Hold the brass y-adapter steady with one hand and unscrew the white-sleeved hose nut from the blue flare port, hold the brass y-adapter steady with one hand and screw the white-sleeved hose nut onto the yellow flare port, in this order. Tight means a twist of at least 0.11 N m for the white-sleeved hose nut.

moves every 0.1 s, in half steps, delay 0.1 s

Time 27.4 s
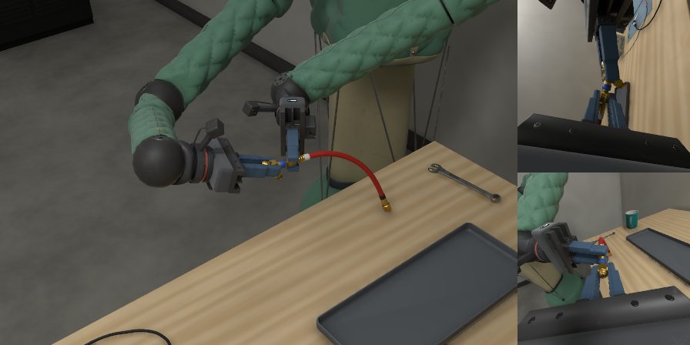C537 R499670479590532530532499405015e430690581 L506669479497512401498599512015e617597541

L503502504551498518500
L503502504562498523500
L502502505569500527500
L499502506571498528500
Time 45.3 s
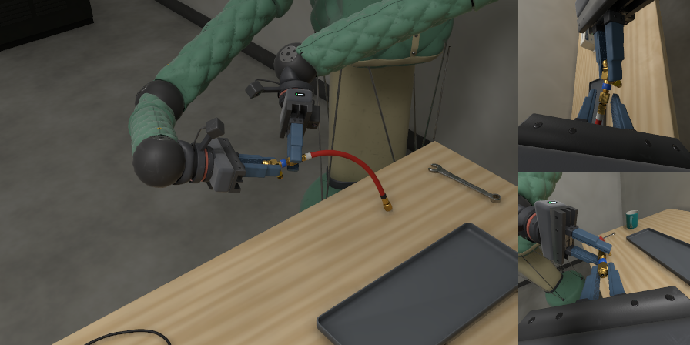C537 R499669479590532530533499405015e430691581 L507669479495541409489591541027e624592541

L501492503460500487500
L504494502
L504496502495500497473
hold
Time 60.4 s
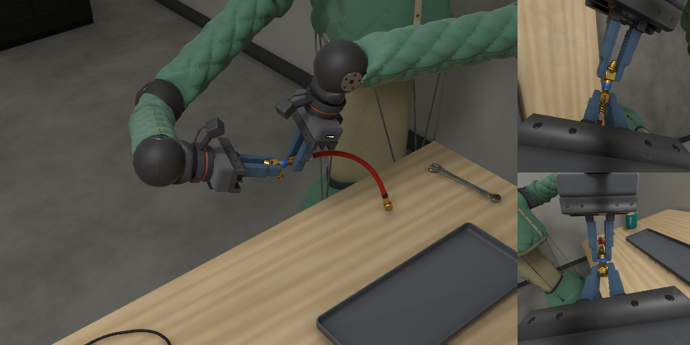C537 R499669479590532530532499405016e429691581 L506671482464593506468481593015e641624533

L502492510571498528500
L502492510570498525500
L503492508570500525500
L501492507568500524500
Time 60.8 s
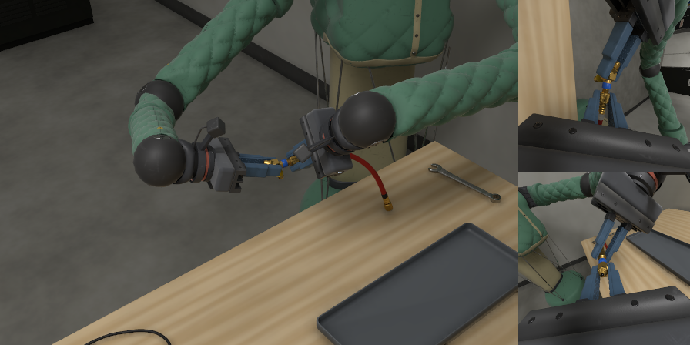C537 R499669479590533530532499405016e429690581 L506670484447566553477428566015e636643533

L501490507570498525500
L503490508563498522500
L504492506549500519500
L505494504530500512500
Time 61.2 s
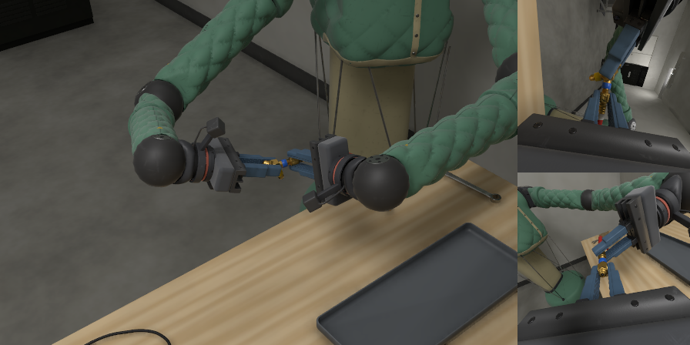C537 R499670479589533530532499405015e429690581 L506669484438524575490403523015e627660536

L502494505513500504500
L505496504
hold
hold
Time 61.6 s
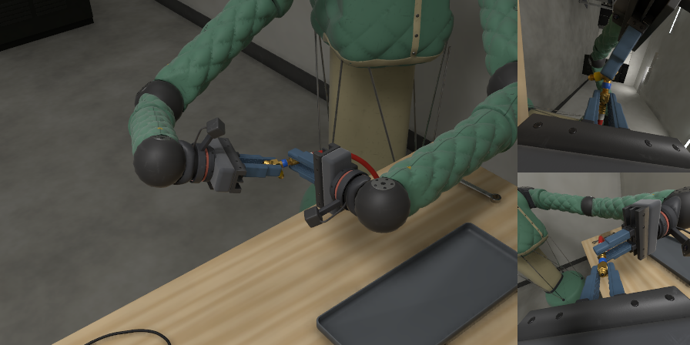C537 R499670479590532530533499405015e429691582 L506668484437510577495401509015e625666538

L503498504500500500512
hold
hold
hold
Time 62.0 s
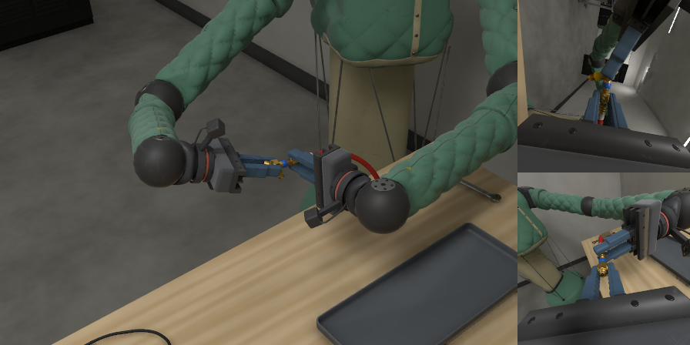C537 R499670479590532530533499405015e429691581 L506669484437509577495400508023e625666538

L503496504488502497500
L503498504473502491500
L501498503454500484500
L502504501436500476500
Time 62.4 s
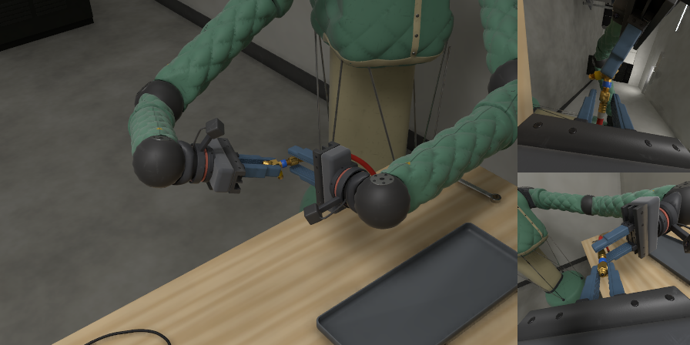C537 R499670479590532530532499405015e429690581 L506669484438517577493402517027e626663537

L502502501423502471500e519400485
L505502498417502469500
L505500498417502469500
L504500495418500471500
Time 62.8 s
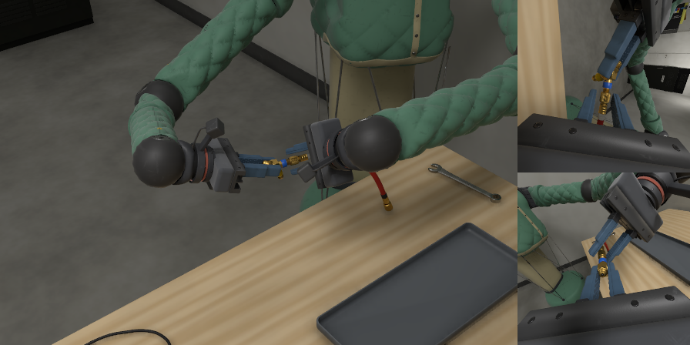C537 R499669479590532530532499405015e429690582 L506670484446563556478425562027e635644533

L504500495418502471500
L505498494418502471500
L504496495417502469500
L507496495419500470500
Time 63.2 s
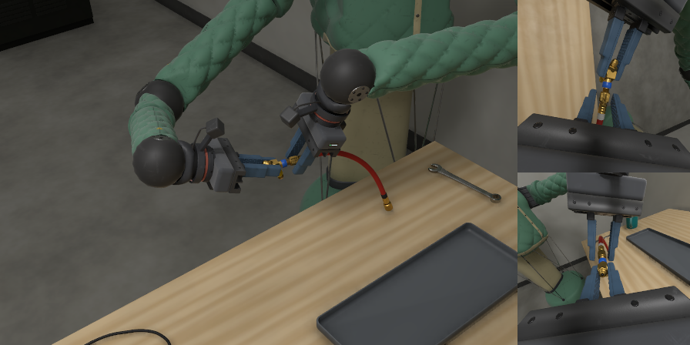C537 R499670479590532530533499405015e429690581 L506671483462592510469477592027e642622533

L504494495419500470500
L504494495418502471500
L504492497428502474500
L504494497443502479500
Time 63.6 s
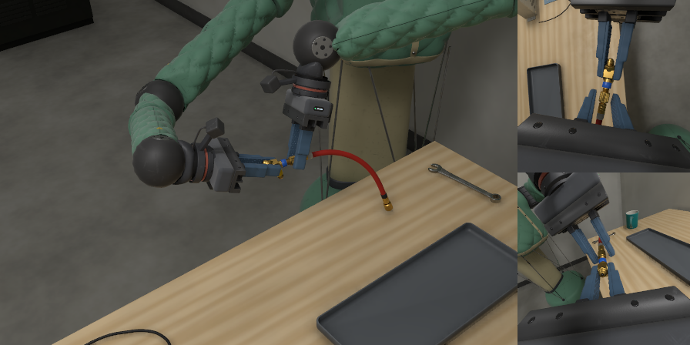C537 R499669479590532530533499405015e429690581 L507671481480588456471538588027e639598538

L503494499462500486500
hold
L504496502496500498473
L504496502500500500500
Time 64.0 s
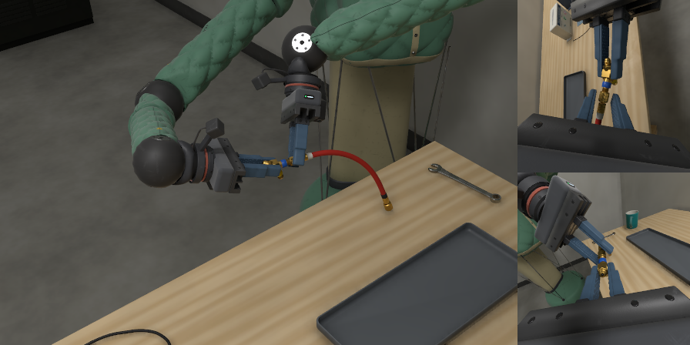C537 R499670479590532530533499405015e430690581 L507670481488573433477564573027e633590541

L503496504
hold
hold
hold
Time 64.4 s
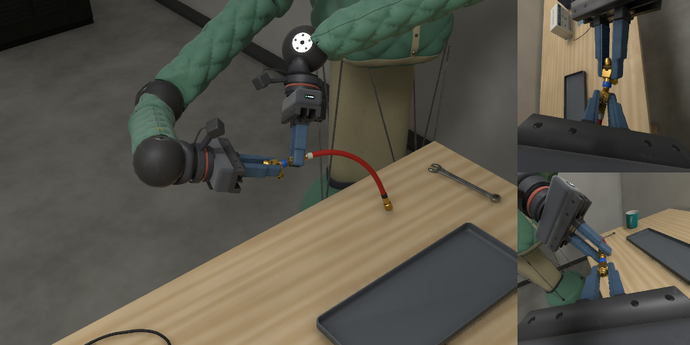C537 R499669479590532530533499405015e429690581 L507670480488573433477564573015e633590541

L501496503505500503500
L503498504517500506500
L502498505534498512500
L501500507552498521500
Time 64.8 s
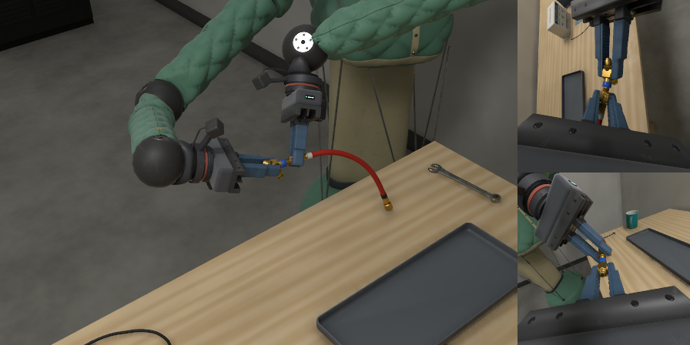C537 R499669479590532530532499405015e430691581 L507670481487576436476560576015e634591540

L498500508564498524500
L500500509569498527500
L497498510571498528500
L497498510573498529500
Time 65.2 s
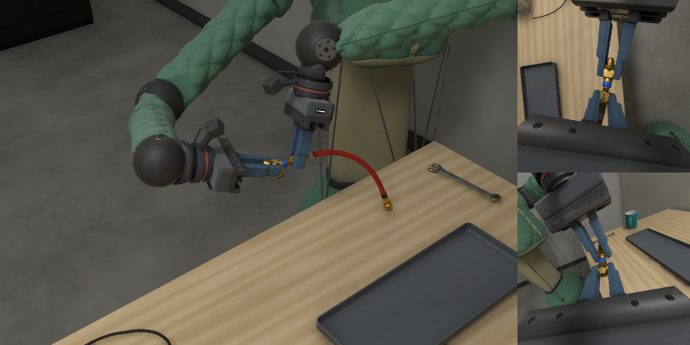C537 R499669479590532530532499405015e429691581 L507671481477592467470526592015e641605536

L499496511572498526500
L499496511572498526500
L499494511572498526500
L500494509571498528500
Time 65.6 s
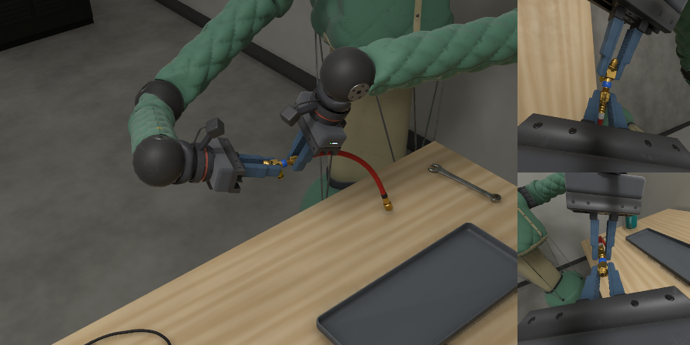C537 R499669479590532530532499405016e429690582 L507671483458588521470464588015e641626533

L502492510569498527500
L502492510572498526500
L503492508574500527500
L501492507572500526500
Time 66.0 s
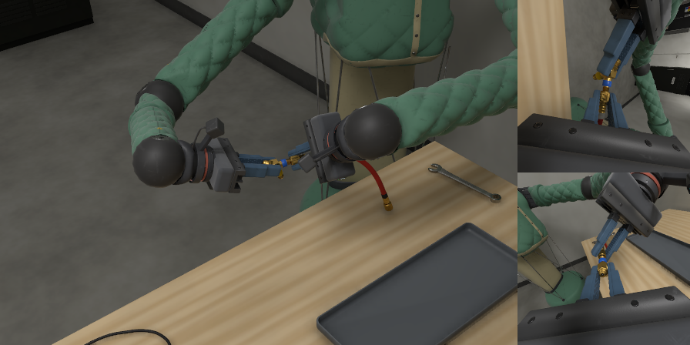C537 R499669479590532530532499405015e429691581 L507670484444558560479421557015e635646534

L502492505566498523500
L502492505551500518500
L502494505532500511500
L502494505515500505500
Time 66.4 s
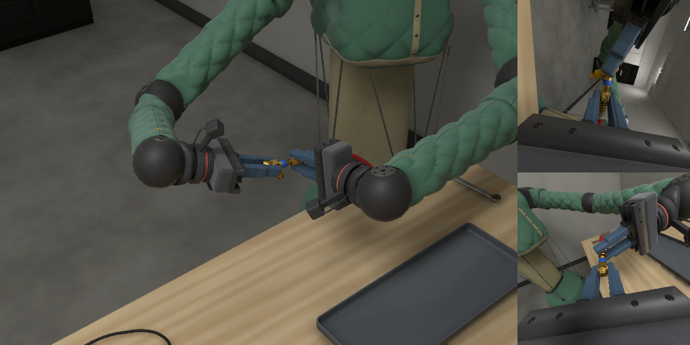C537 R499670479590532530533499405015e429691581 L507669484438520576492402519015e628662537

hold
hold
hold
hold
hold
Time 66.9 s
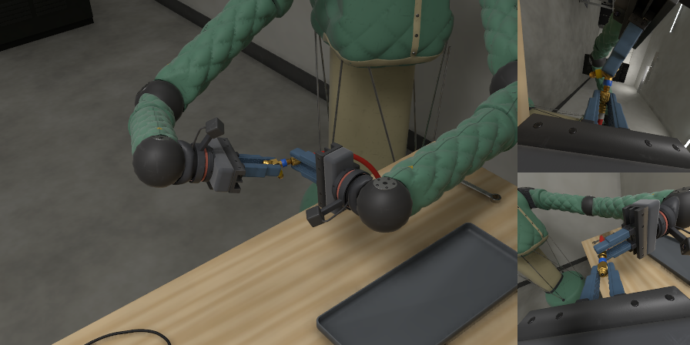C537 R499669479590532530533499405015e429691581 L507668485438510578495401509015e626665537

L499496506
hold
hold
hold
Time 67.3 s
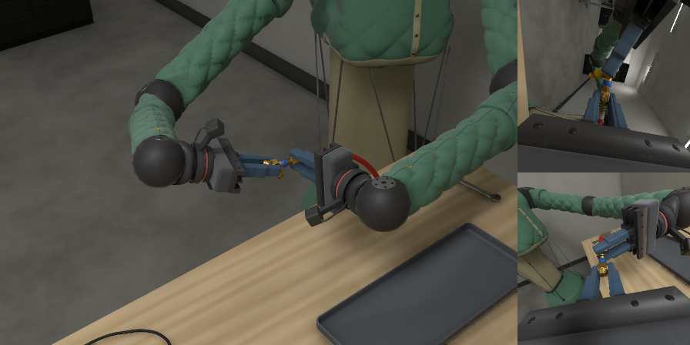C537 R499669479590532531533499405015e429691581 L506668485438510578495401509015e626665537

L508496506
R501496503502502501500 L513496506
R502496501511508505500 L514496507
R501496503522516509500 L512496508
R501496503544532515500 L508496506
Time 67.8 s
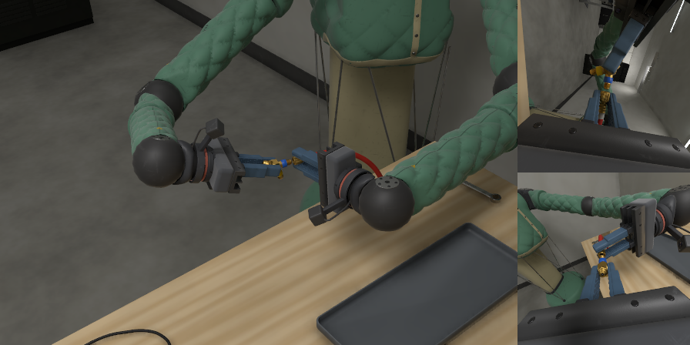C537 R499669479590532530532500405015e429690582 L508668485438510578495401509015e629665537

R501496503565546523500
R500496500575554528500
R500496500577556529500 L501496503
R499496502581560530500
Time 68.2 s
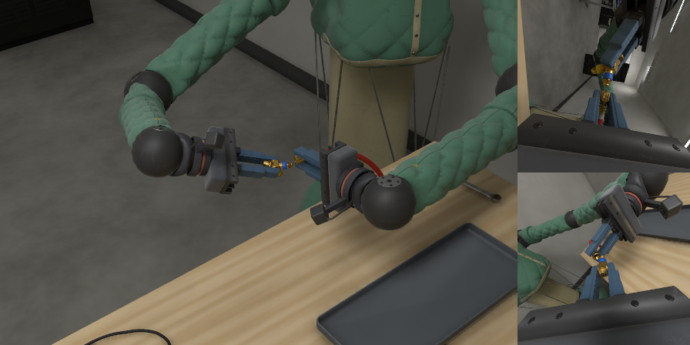C537 R499670479592535518501543410015e421686588 L509668486438510578495401509015e630666537

R501496503579560530500 L501496503499500502500
R499496502579558530500 L501496503
R499498502582558529500 L499496502
R501496503580558528500
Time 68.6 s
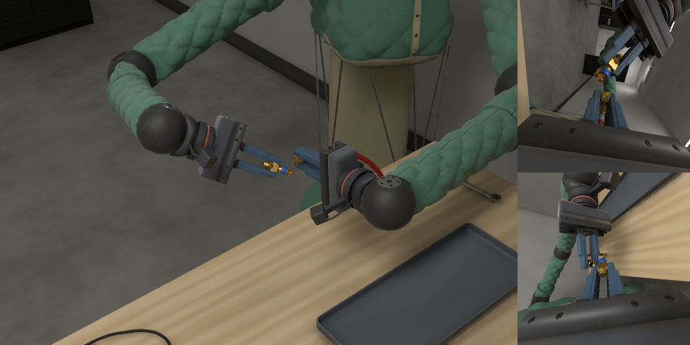C537 R499670479589546504463577449015e412675594 L509668486438510578496401510015e629666537

R501496503579558530500
R500494504581558530500 L501496503
R501494503581558530500 L501496503499500502500
R501494503581558530500 L499496502
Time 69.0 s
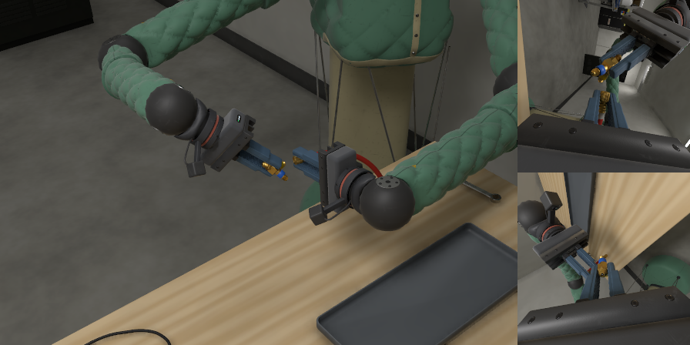C537 R499670479579561500440578517015e410664593 L508668486438510578496401509015e629666537

R501494503581558530500
R501494503577556529500
R503494504572552526500
R503496504557540521500 L500496504
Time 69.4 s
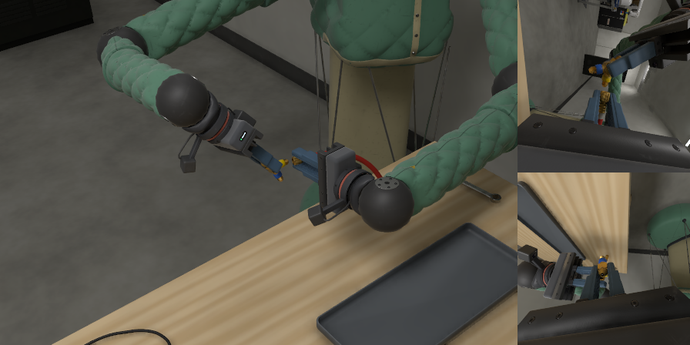C537 R498670479566574511452531582015e412657586 L508669485438510578497401510015e628666537

R504494502537526516500
R501494503516512508500
R503496504505504503500
hold
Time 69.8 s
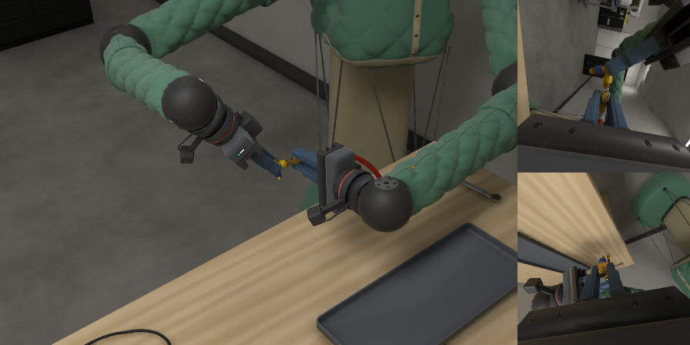C537 R498669479561576520469500595015e415654582 L507669485438510578497401510015e628666537

hold
L501498503499500502500
L499498502498498504500
L497498501
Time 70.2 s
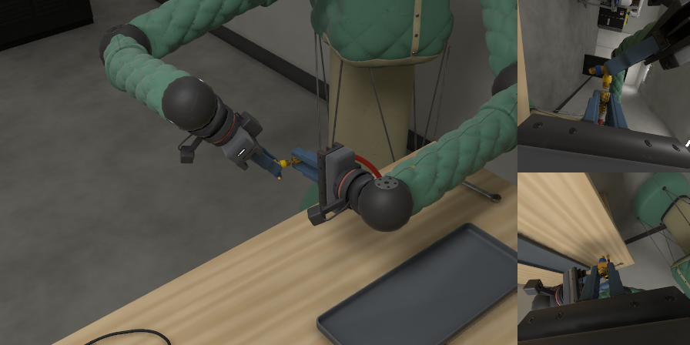C537 R498670479562576520469500595015e415654582 L507669485438510577497401510015e628666537

L496496500
L495496502
L495496502
L497496501
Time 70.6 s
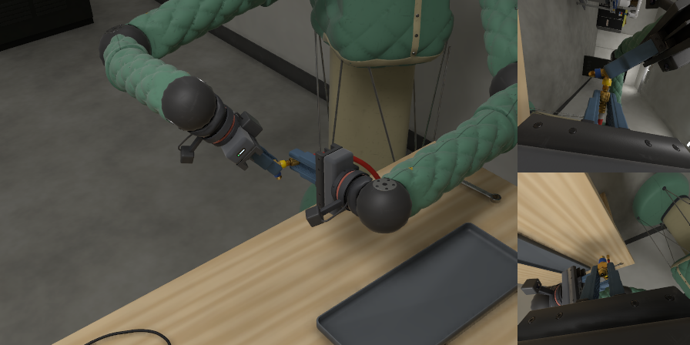C537 R498670479562576520469500595015e415654582 L506669485437509577498401510015e627666538

L497496501
L499496502494500499500
L501498503487500496500
L501498503471500490500
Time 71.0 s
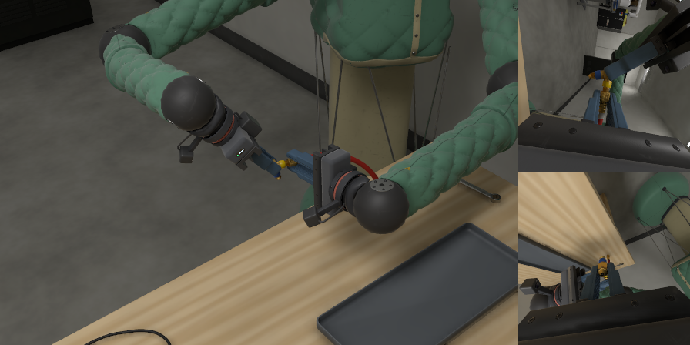C537 R498670479561576520469500595015e415654582 L505669484437510577498401512015e625665538

L502500501460500485500
L502500501447498481500e508434488
L502500501441498480500
R505496503 L503500499437500478500
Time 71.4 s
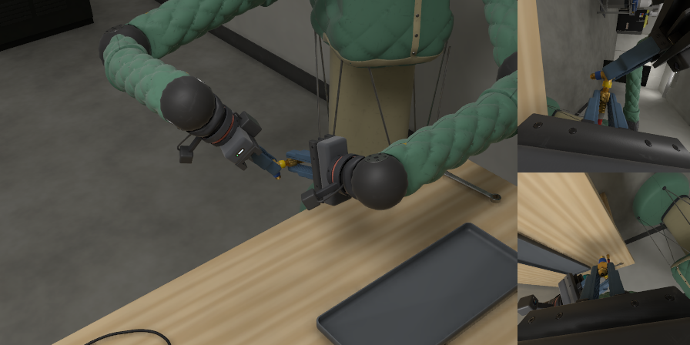C537 R498670479562576520469500595016e415654582 L505670484439535571489408537015e630656535

L503500499439500479500
L504500497439500479500
L504500497437500478500
L504498497439500479500
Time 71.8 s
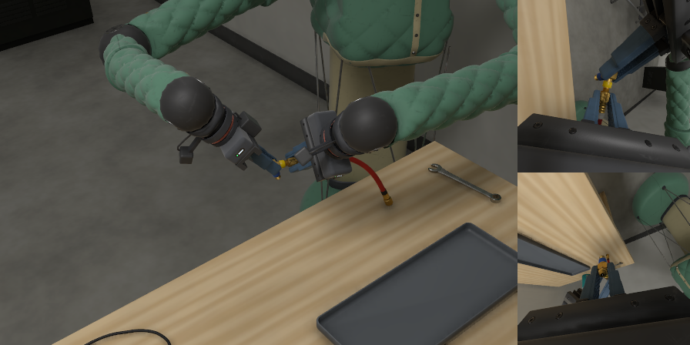C537 R498669479562576520469500595015e415654582 L505671484446567550478431569015e638640533

L504496497439500479500e504418502
L504496497440500477500
L504494495440500477500
L504494497439502479500
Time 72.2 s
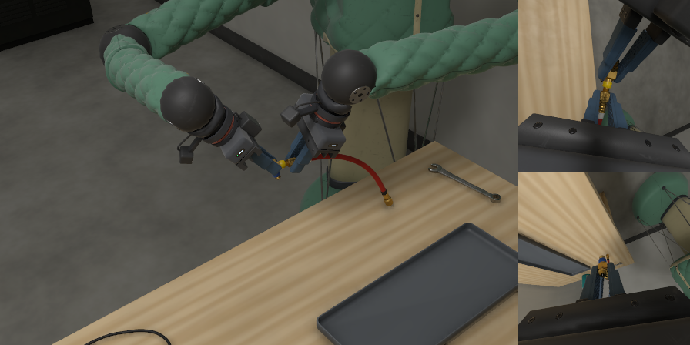C537 R498669479562576521469500595015e415654582 L506672482459591510470477592015e643621534

L504494495439502479500
L504494497439500479500
L504492497440500477500
L504492497440500477500
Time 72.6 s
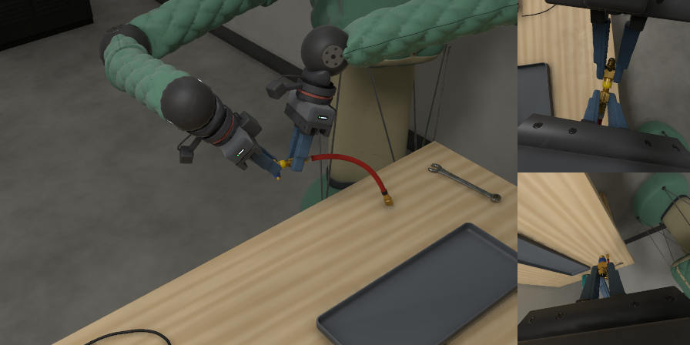C537 R498669479562576520469500595016e415654582 L506672481473591468470524592015e641602537

L504490497440502477500
L504490497440502477500
L504490500440500477500
L506490501440500477500
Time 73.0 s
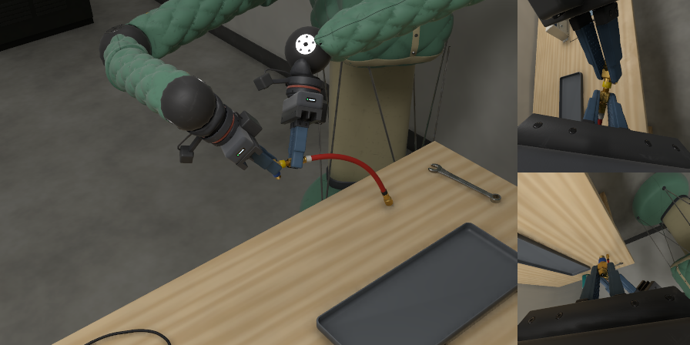C537 R498669479562576520469500595016e415654582 L507671480485571431477565572015e632587542

L506490501440500477500
L506490501440500477500
L505490503442500478500
L507490503451498483500
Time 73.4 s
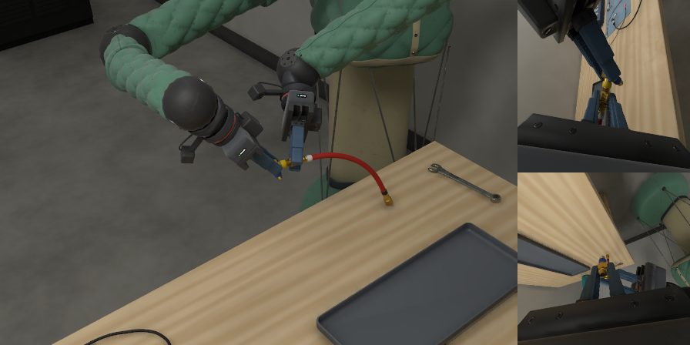C537 R499670479561576520469500595016e415654582 L507670479493537407488592537015e618582546

L506492505464498487500
L507492503479498492500
Le478512500
hold
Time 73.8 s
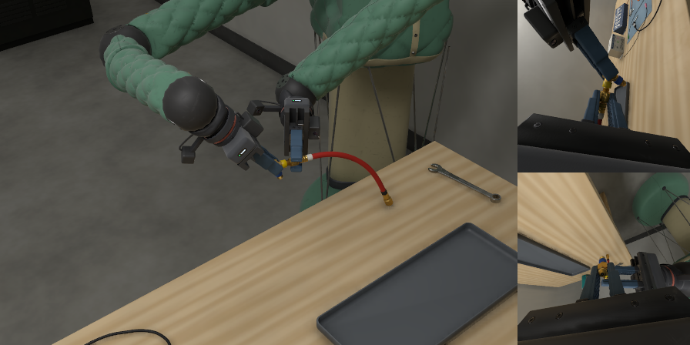C537 R499670479562576520469500595015e415654582 L508669479495511401497599511015e608582548

L505496504
hold
L505496504499498502512
L505496504
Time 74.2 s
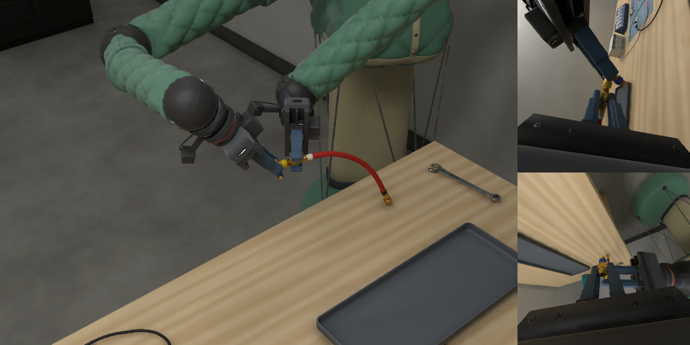C537 R499670479562576520469500595015e415654582 L508669479495510401498599510015e607581549

hold
hold
L503498504504500502500
L501500503517500506500
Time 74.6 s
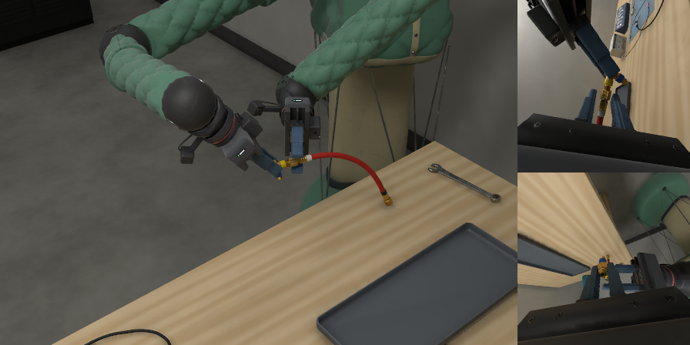C537 R498670479561576520469500595015e415654582 L508669480496510401497599510027e607581549

L502502501536498513500
L502502501558498522500
L500504504575500528500e585530472
L499504506584500529500
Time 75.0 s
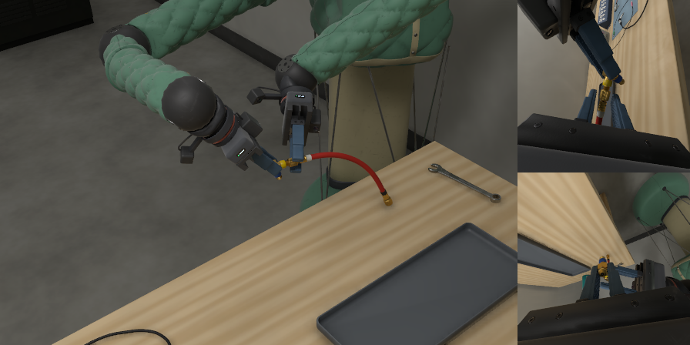C537 R498670479561576520469500595015e415654582 L508670480494539408487591540027e617582546

L497502507587500531500
R501496503501500498500 L495502506589500532500
L496502509586500533500
L497502510586500533500
